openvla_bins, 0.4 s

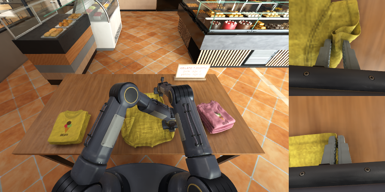R 132 -26 1038, 0 16 99, 100 0 0, 4. L 193 233 820, 24 56 79, 97 -16 -18, 20. Base. Head 0 49. Camera 1593, 0 -66 -75

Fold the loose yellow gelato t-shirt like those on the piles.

128 128 128 128 128 128 4 121 128 128 128 147 111 22 128 128 128 128 128
